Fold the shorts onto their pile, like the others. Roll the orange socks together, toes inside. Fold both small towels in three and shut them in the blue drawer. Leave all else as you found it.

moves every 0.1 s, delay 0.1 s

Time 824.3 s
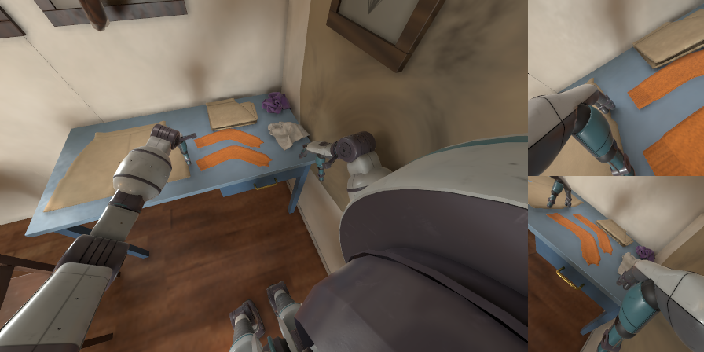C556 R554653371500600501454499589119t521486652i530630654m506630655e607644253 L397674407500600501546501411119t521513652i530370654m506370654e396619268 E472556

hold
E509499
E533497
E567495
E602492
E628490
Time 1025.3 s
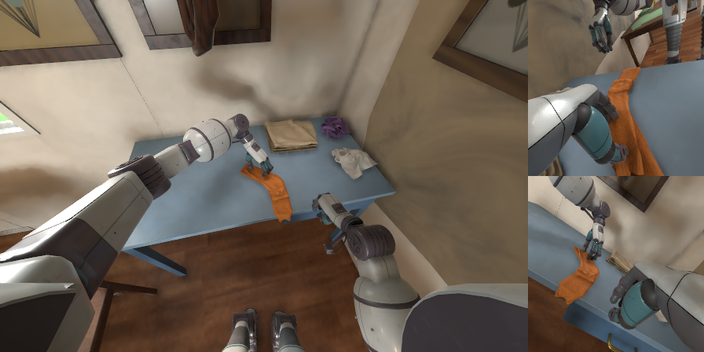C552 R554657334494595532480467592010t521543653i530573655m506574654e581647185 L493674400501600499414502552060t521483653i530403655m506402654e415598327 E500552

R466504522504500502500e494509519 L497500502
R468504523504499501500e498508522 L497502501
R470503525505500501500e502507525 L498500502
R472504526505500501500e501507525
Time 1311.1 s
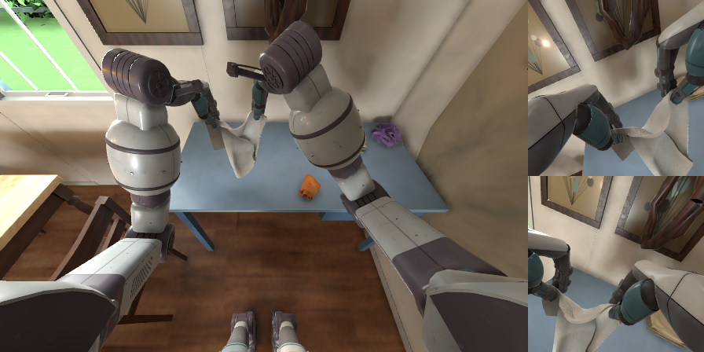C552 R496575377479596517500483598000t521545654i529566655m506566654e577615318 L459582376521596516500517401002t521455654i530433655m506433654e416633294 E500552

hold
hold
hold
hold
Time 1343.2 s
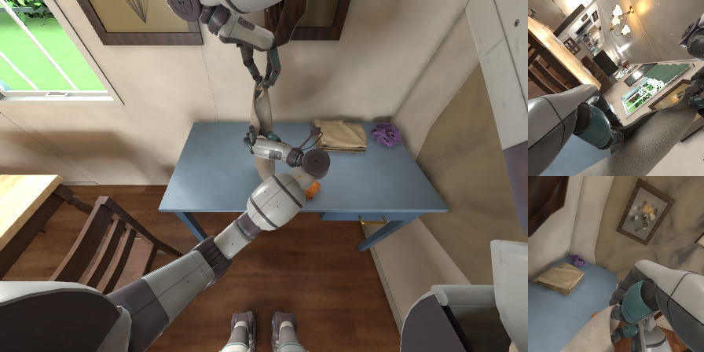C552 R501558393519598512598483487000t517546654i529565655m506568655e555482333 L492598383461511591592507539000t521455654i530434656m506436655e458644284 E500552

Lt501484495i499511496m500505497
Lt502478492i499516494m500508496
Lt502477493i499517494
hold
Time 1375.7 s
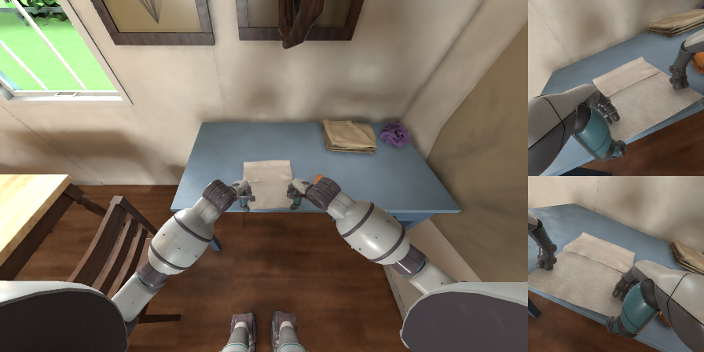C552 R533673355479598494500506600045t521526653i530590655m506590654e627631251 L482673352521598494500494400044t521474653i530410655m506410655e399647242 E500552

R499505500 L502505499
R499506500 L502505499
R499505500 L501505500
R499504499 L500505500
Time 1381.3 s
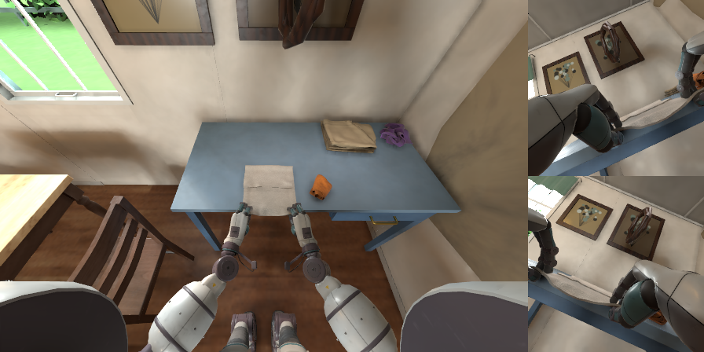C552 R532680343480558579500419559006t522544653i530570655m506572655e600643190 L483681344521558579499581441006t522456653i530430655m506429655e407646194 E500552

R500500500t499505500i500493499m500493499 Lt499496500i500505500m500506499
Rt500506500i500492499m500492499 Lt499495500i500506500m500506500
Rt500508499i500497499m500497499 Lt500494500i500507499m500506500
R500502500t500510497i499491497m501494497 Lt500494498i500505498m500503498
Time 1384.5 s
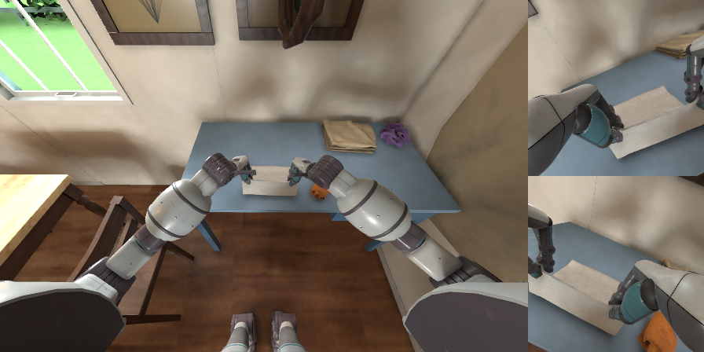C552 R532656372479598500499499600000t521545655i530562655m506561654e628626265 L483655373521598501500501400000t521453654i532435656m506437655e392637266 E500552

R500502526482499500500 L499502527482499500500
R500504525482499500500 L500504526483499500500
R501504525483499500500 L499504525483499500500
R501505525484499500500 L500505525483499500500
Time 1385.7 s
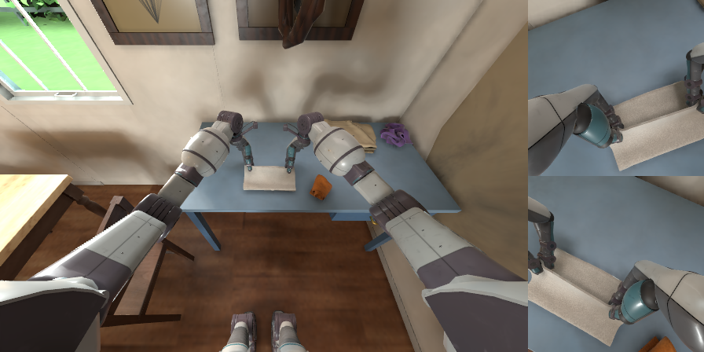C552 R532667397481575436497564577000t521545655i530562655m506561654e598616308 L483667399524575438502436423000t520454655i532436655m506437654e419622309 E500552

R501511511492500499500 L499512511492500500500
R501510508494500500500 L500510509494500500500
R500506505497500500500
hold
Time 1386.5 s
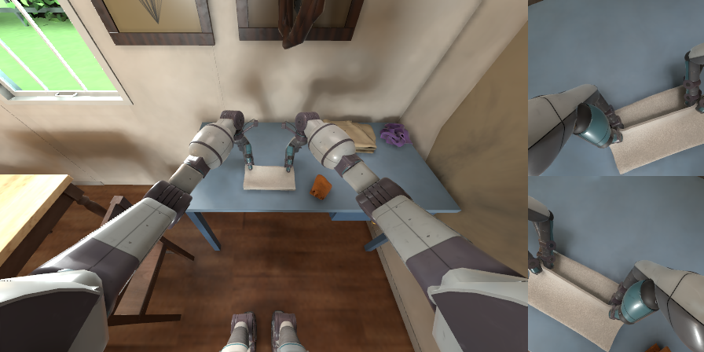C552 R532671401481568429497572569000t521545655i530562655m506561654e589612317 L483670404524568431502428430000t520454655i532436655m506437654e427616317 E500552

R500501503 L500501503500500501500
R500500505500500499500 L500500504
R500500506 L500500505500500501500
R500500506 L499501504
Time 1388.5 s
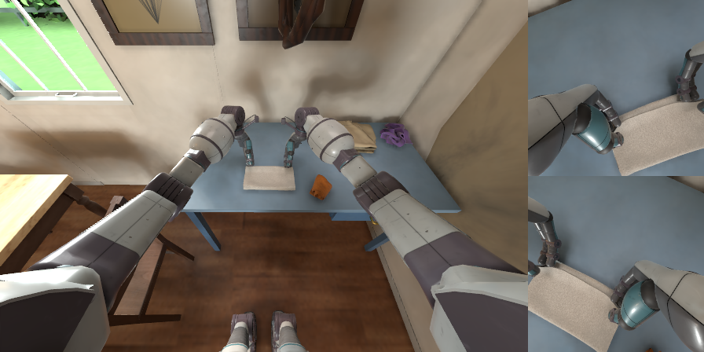C552 R532668407482569430498571571015t521541653i530577655m506576655e586609320 L483667409523569431503429430015t521459653i529424654m506424654e428612321 E500552

R500494513504500500500t500496500i500503500m500504500 L501493514505500500500t500504500i500496500m500496500
R500489511506500500500t500499500i499500500m500501500 L500490511506500500500t500502500i500499500m500499500
R500486508509501500500t500496500i500504500m500504500 L500486508509500500500t500505500i500495500m500496500
R500482507512501501500t500499500i500501500m500501500 L500483507512501500500t500502500i500499500m500499500
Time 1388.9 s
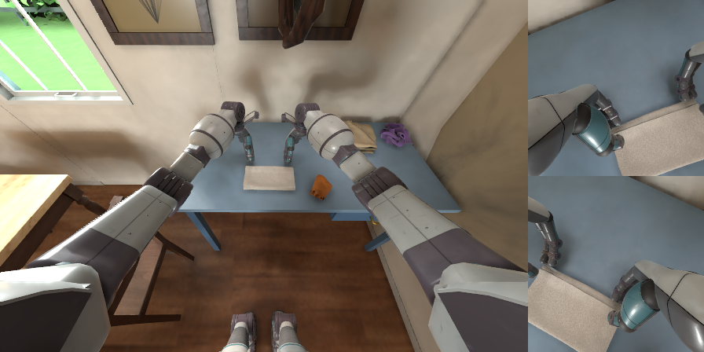C552 R532665412482573435498566575022t521537653i530579655m506580655e585606322 L483665414523573436502434425022t521463653i530421654m506420654e429609323 E500552

R500480506514501501500t500496500i500504500m500504500 L500479507514501501500t500504500i500496500m500496500
R501479506514501500500t500493500i500506500m500506500e523503488 L501480506514501500500t500506500i500494500m500494500
R500486503509501500500t500490500i500509500m500509500 L500485504509501500500t500509500i500491500m500491500
Rt500493500
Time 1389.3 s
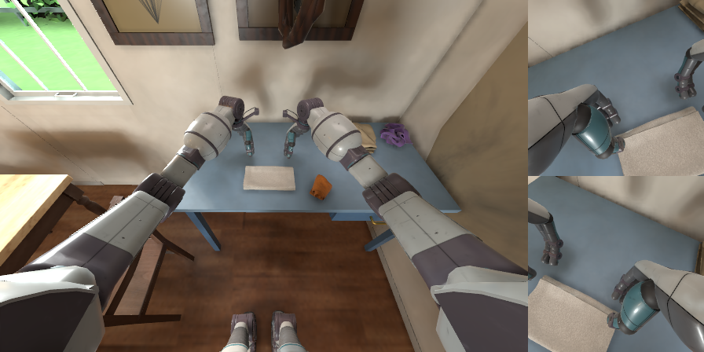C552 R532658415481583448499553585030t521533653i530583655m506584655e593608318 L483658417521583449502447415031t521467653i530417655m506416654e423611320 E500552

L500501500500500500500
hold
hold
R500499500501500500500
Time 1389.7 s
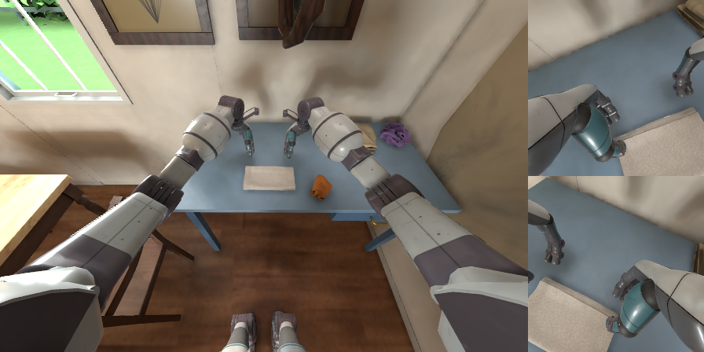C552 R532657415480585450499550586044t521526653i530590655m506590655e594608317 L483657417521585451502450414044t521474653i530410655m506410654e421612319 E500552

hold
L500501499
L500502500
hold
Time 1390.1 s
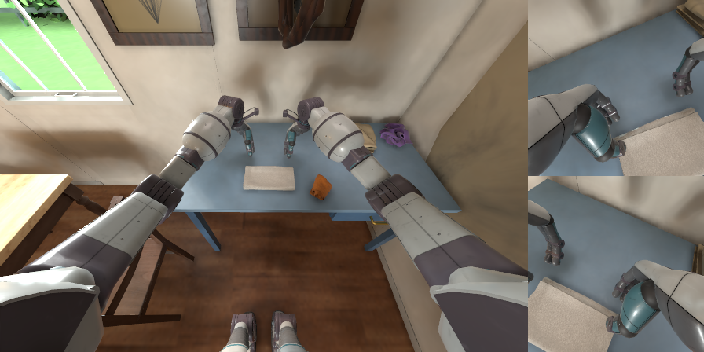C552 R532657416480585451499549587044t521526653i530590655m506590655e594608317 L483657417521585451501450414044t521474653i530410655m506410654e421612319 E500552

hold
hold
R500504488507501501500t500502500i500498500m500498500 L500504487508500500500t500498500i500502500m500502500
R499509475514501501500t501504500i500497500 L501509475516501500500t501496500m500501500
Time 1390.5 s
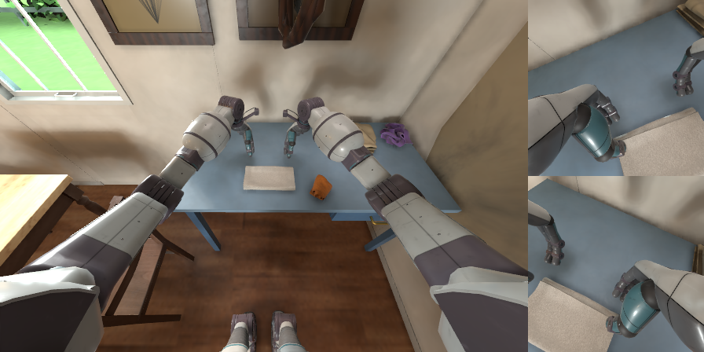C552 R532657416480585452499549587044t521526653i530590655m506590655e594608317 L483657417521585452502450413044t521474653i530410655m506410654e421612319 E500552

R499514466518501500500t500502500i500498500 L501513466519501499500t501491499i500505499m500502499
R497509469518501500500t500503500i500497500m500496500 L502509468518501499500t500498500i500502500m500502500
R498509474516501501500t500504499i500497499m500498499 L501509474516501499500m500501500
R498515478513500501500t500501500i500498500m500498500 L501515478514501500500t500498500i500502500m500502500
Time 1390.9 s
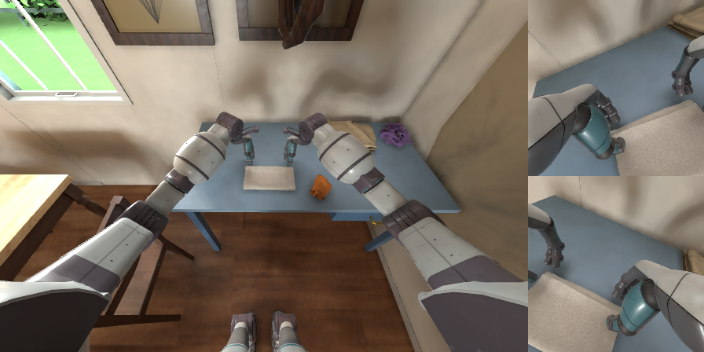C552 R531661407480594471500529596038t521529653i530587655m506588655e606618302 L484661408521594472501471404035t522468653i530414654m506412654e410624304 E500552

R498517481511500501500 L501515482512500499500t500499500i500502500m500502500
R498514484511500500500t500503500i500497500m500498500 L501513484511500499500t500501500i499500500m500499500
R499513484510500500500t500500501i500499500m500499500 L501513484509500500500t500497500i500502500m500501500e487510475
R499513486509500500500t500501500i500499500 L501513485508500500500t499500500i500501500
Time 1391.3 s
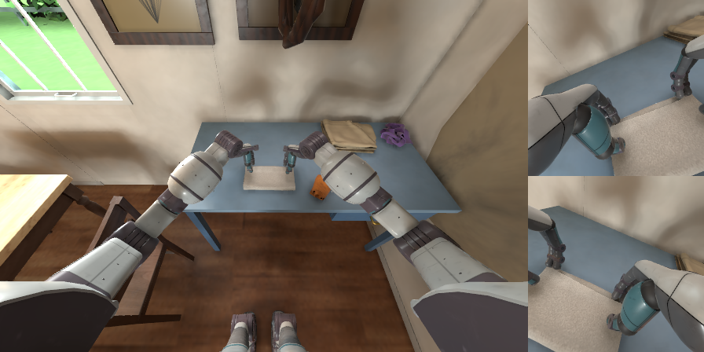C552 R531666399479597488500512599034t521531653i530585655m506586655e613624288 L484666401521597489500489401034t522468653i530415654m506413654e403631290 E500552

R499514489507500501500t500505499i500497499m500497499 L501513489507500500500t500501500i501500500m500499500
R499514491506500500500t500501500i500499500m500499500 L501513492506500500500t500496499i500503500m500502500
R500509495t500503500i500499500 L500508496504500500500t500499500i500501500m500501500
Rt500498501i500501501m500500501 Lt500501500i500499500m500499500
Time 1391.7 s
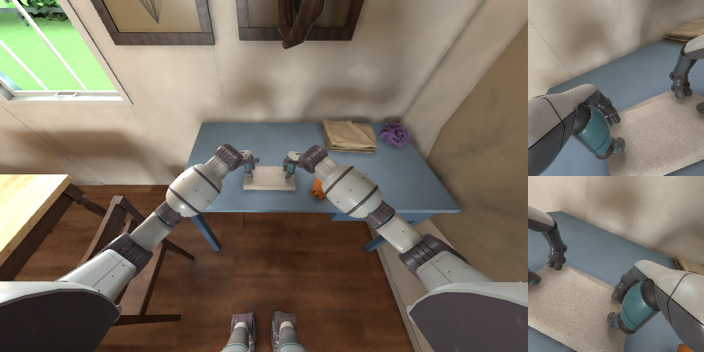C552 R530671395479598499500501600028t522535653i530582654m506583654e615628280 L484671397521598499500499400033t521468653i530416654m506413654e400634282 E500552

Rt500499500 Lt500495499i500503499m500501499
Lt500501500i500500501m500501500
Lt500500501i500500501m500500501
Lt500496499i500503499m500502500
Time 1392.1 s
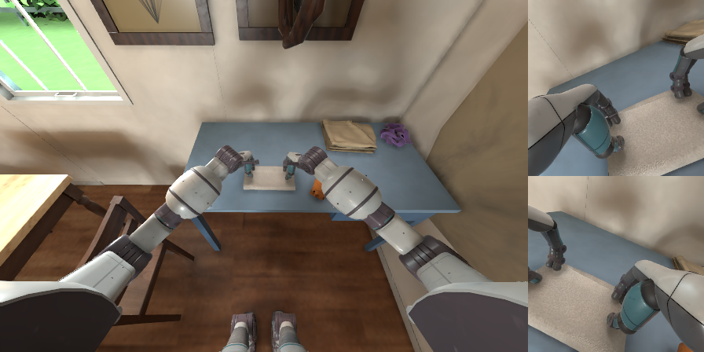C552 R530672395479598500500500600030t521533653i530583655m506583655e615628279 L484672396521598500500500400028t522465652i530418655m506415654e400635281 E500552

L500500500t500501501i500500499m500502501
Li500499500m500502500
R500501500
hold
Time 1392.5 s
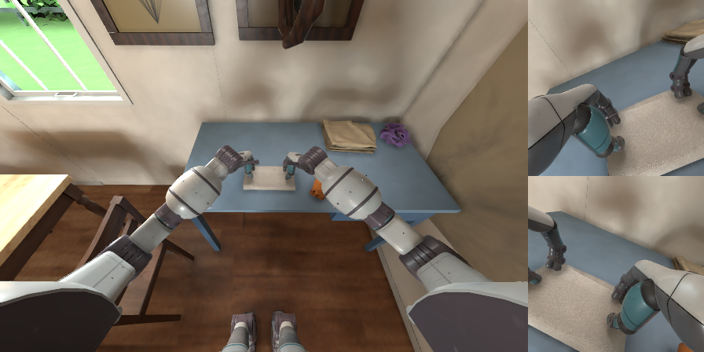C552 R530672395479598500500500600030t521533653i530583655m506583655e615628279 L484672396521598500500500400028t521466653i530418654m506416655e400635281 E500552

hold
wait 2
R499502500 L500502500
R499504500 L501504500
R499506500 L501506500
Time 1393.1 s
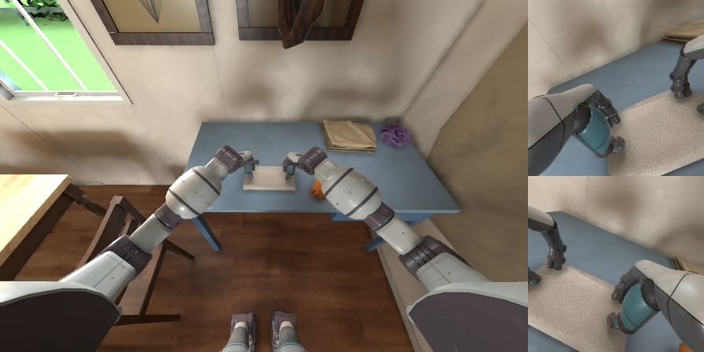C552 R530673395479598500500500600030t521533653i530583655m506583655e615628279 L484673396521598500500500400030t521467654i530417655m506416654e400635281 E500552

R499505500 L502506500
R499504500 L501504500
Rm500500499 L501503500
R500502500 L500502500
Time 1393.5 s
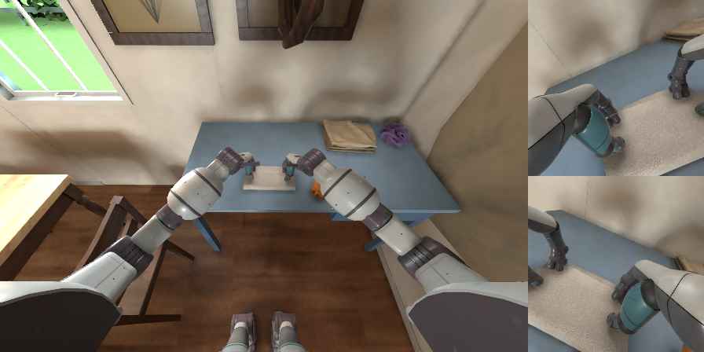C552 R530674395479598500500500600030t521533653i530583655m506583655e615629279 L485674396521598500500500400030t521467654i530417655m506417654e401635281 E500552

L500503500
hold
hold
Rm500500501
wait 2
R500501503 L500501503
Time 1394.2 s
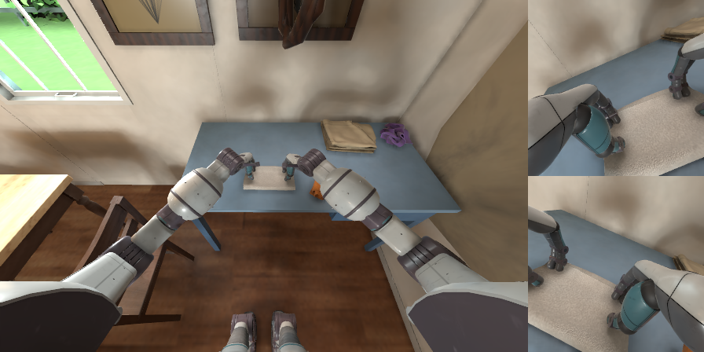C552 R530675395479598500500500600030t521533653i530583655m506583654e614629279 L485675396521598501500500400030t521467654i530417655m506417654e401635280 E500552

R500501507 L500501508t500501500
R500501513 L500501513499501500500t500501499
R500501517 L500501517
R500501522 L501501522m499499501
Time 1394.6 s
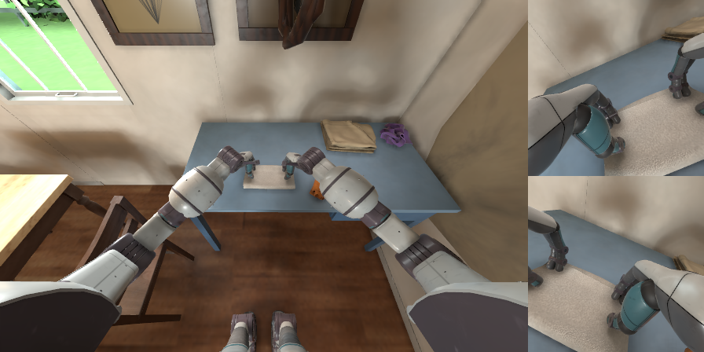C552 R530675398479598500500500600029t521533653i530583655m506582654e613629281 L485675400520598500499500400030t521468653i530417655m506418654e402635283 E500552

R500501527 L501502527
R500501534m500503501 L501501534m499498502
R500502540 L500502540m500497502
R499502546 L501501546t501499500m500496502
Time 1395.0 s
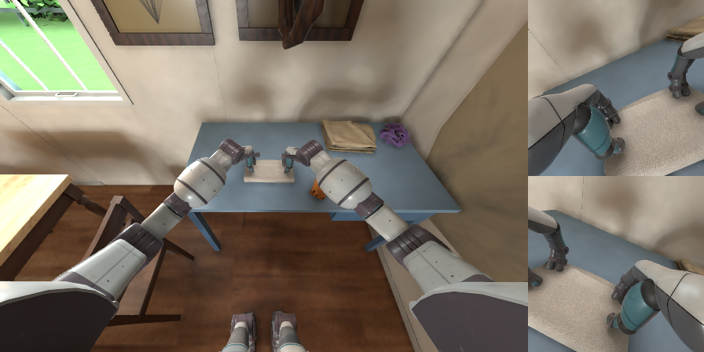C552 R530675407479598499500501600029t521533653i530583655m506582654e609628288 L485675409520598499499499400030t521468653i530417655m505419654e406633290 E500552

R500501550m499503501 L500502550
R500501552m499504502 L500502552m500495502
R501502553 L500502553t500499501
R500502551 L500502551m500494502
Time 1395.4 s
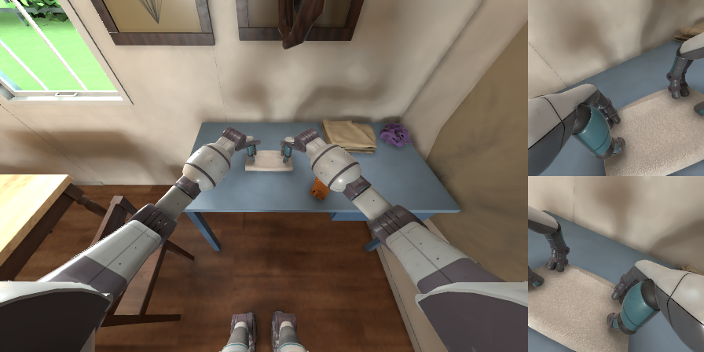C552 R530675429479598499500501600030t521533653i530583655m505582654e599623301 L485675431521598499499499400030t522468653i530417655m506419654e415627303 E500552

R500501549 L501502548
R500501544m500505501 L500502543t500499500
R501501538i500501499 L500502538m500494502
R501502530 L500502531m500494501
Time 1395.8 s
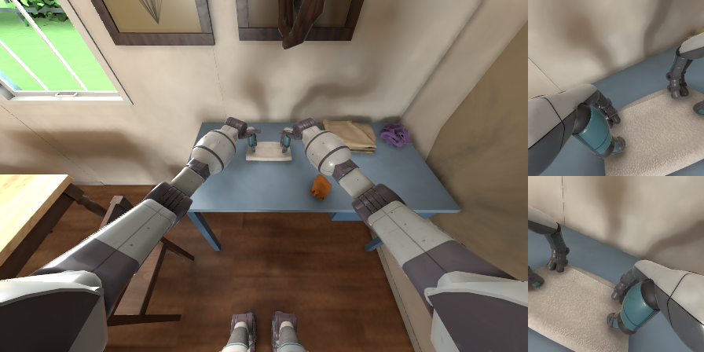C552 R530675448479598499500501600030t521533653i530583655m505583654e586616314 L485675449521598499499499400030t522467654i530417655m506418654e427617316 E500552

R500501524m500505502 L500501524
R500501519 L500502519
R500501516t500501500i500502500m500503501 L500501516
R500501512t500505499i500499500m500500501 L501502511t499500500
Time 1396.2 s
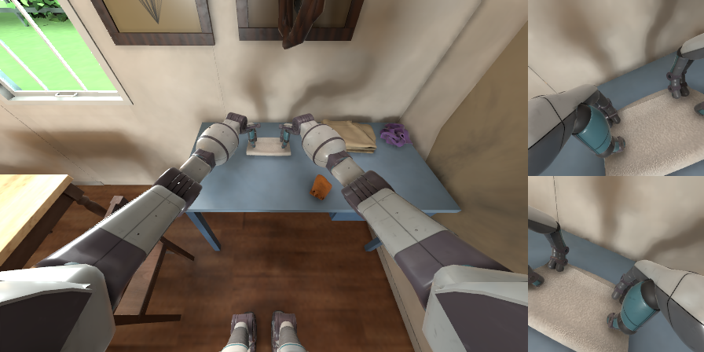C552 R530675457479598499500501600031t521533653i530584654m506584654e578610322 L485675458521598499499499400030t522467654i530417655m506416654e435609324 E500552

Rt501508499i500497500m500498500 L500502506m500496502
R500501502501500500500t501508498i500496499
Ri500497500m500499500 Lt500500499m500497502
Rt500502500 L500502500
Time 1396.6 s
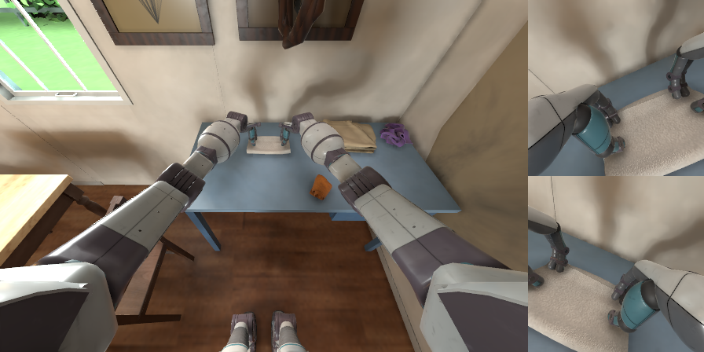C552 R530675459479598500500500600021t522540652i530581653m506581654e575608324 L485675460521598500499500400030t521467653i530417655m506415655e438607326 E500552

R501501500t499498501i500501501 L500501500
R501497500t499497501 L500498500t500501500
R500493500 L500494500m500498501
R500487500 L500489500
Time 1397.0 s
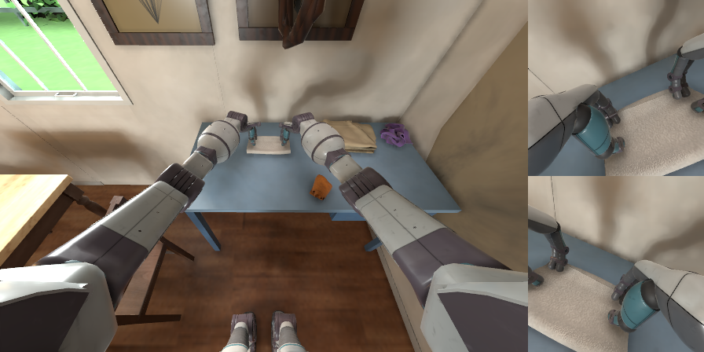C552 R530674458479598500500500600022t522539652i530581654m506581654e576608323 L485674460521598500499500400031t521467653i530417655m506415655e438607326 E500552

R500485500t499495501i500501501m500502501 L499485499500499499500
R500485498t500494501m500503501 L496484494502498497500m500501499
R499490497501500500500i500501500 L493489491503497496500m500502499
Rm500501500 Lm500502499
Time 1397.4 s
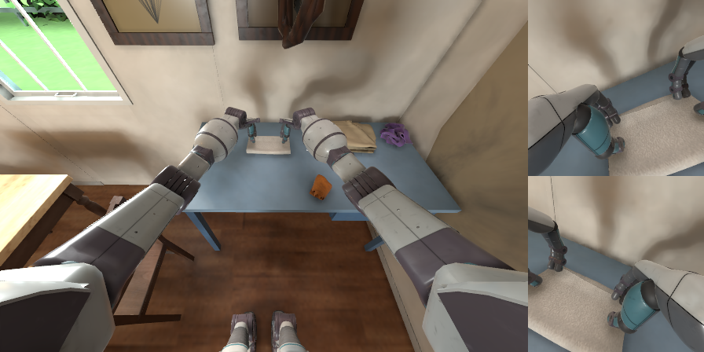C552 R530668458479598500500500600028t521534653i530583655m506583655e578607323 L484668459523597502501502400031t521467653i530417655m506414655e434608325 E500552

L498499498
hold
hold
hold
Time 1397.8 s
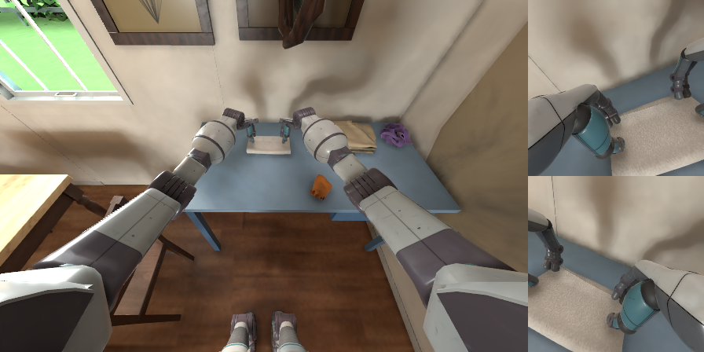C552 R530667458479598501500499600030t522533653i530583655m506583655e579608323 L484667458524597503503503400031t521467653i530417655m506416655e431611322 E500552

Lm500501500
Li500499500
R500495499501500500500 L497493497502499498500
R500489499502500500500 L494486492504497496500t500501501m500499500
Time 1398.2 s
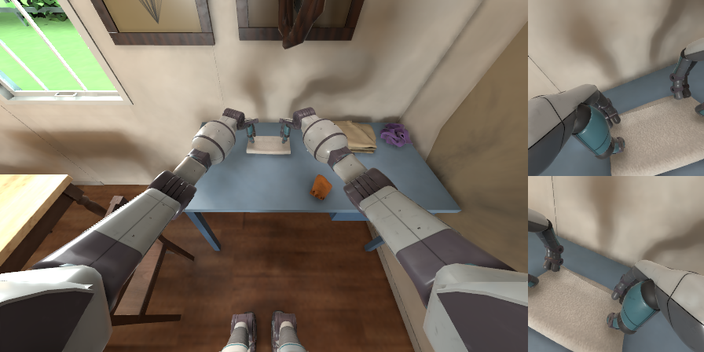C552 R530667458479598501500498600030t522533653i530583655m506583655e579608323 L484667458524597503503503400031t521467653i530416655m506416655e431611322 E500552

R500484497502500499500i500501500m500501500 L489482486505495494500
R498484495502500499500 L487484482505494493500t500501500
R497486494502500499500t500499500 L486485480506494492500
R498487495502500500500 L486484478507494492500
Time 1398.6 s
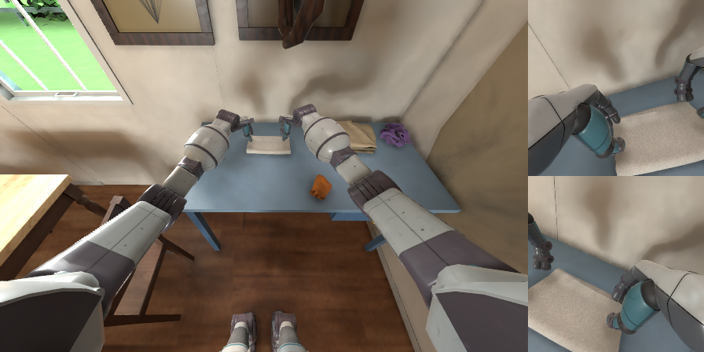C552 R529661457480598505500495600031t522533653i530584655m506584655e582609321 L480660453531594512510510401032t521468653i530416655m506415655e423617315 E500552

R499486495503500500500i500501500m500501500 L485482477507493491500t500501500i500499500m500499500
R499485494503500499500m500501500 L485481475508492490500
R497485493503500499500t500499500i500501500 L485481472508492489500t500501500i500499500
R496484493503499499500 L485481470509492489500
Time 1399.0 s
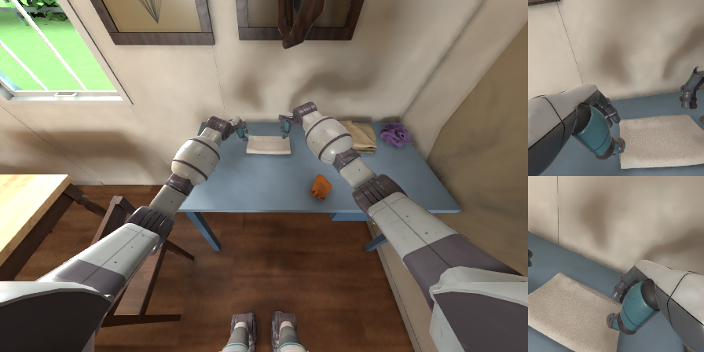C552 R529655455481598509500491600032t522532653i530585655m506585655e586610319 L474652444541588526522518404034t521469653i530415655m506415655e414627301 E500552

R496484493503499499500i500501500m500501500 L484481469509491489500t500501500i500499500m500499500
R496484492503500499500i500501500m500500499 L484482467509491488500
R495485492503500499500t500499500i500501500m500501500 L485481466509491488500t500502500i500499500m500499500
R495485492503500499500 L485480465510491488500t500501500e503525451
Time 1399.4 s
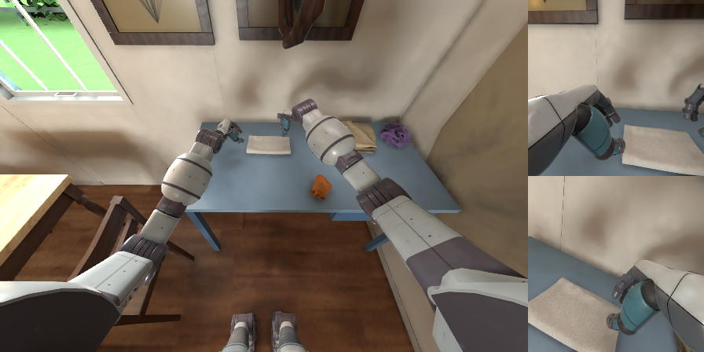C552 R527649452482598513500486599034t521531653i530586655m506585654e589612316 L468644432550576542536525410035t521470653i530414655m506414655e410638283 E500552

R494485492503500499500t500498500i500501500m500502500 L486480464510490488500t500502500i500499500m500499500e510525449
R493486491503500499500t500499500i499500500m500501500 L485482462510490487500t501500500
R493487491504499499500t500498500i500501500m500501500 L486482461510490487500t501501500i500498500m500499500
R493488491504499499500t500499500 L487483461510490487500i500499500
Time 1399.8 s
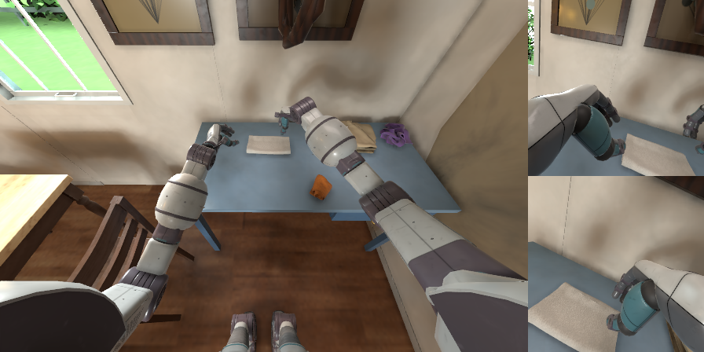C552 R525643449484597517500482598036t521530653i530586655m506587654e591613315 L463636420554563556550529419038t521471653i530413655m506413655e413648264 E500552

R492488492504500499500t500498500i500502500m500501500 L488483461510489488500t500502500i500499500m500499500e528518447
R491489492503500499500t500499500i500501500 L488485460510489488500t500501500e520513449
R490490491503500499500t500499500i500501500m500501500e503502498 L488485460510490488500t500502500i500499500m500498500e516510450
R490492491503500499500 L488487460510491488500t500500501m500499500e518508450
